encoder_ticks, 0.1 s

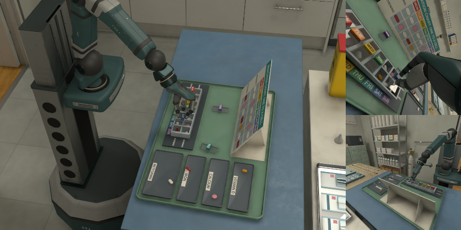R joints 23 1 123 15 -30, 501 -195 71, -1 -32 -95, 100 0 -1, 3, tips 15 31 125, 16 55 126, 6 44 69. Torso joints 481. Base. Camera 780 -1377 1275, -19 69 -70, 97 23 -3
2314,2061,3448,2222,1707,3,15,31,125,16,55,126,6,44,69,481,0,0,2048

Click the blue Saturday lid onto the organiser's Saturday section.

2314,2065,3453,2214,1706,1,16,35,123,17,51,125,6,44,69,481,0,0,2048
